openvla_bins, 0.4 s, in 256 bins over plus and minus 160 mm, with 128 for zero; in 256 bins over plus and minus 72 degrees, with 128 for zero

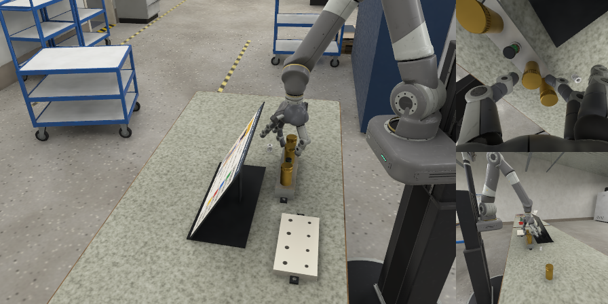R 223 -22 1409, 2 85 53, -59 -42 69, 53, tips 0 -39 176, 30 115 165, 0 37 178, -30 114 165. Base. Camera 854, -2 -84 -54

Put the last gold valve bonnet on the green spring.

128 113 119 128 128 128 89 128 128 128 128 133 123 128 128 128 128 131 126 128 128 128
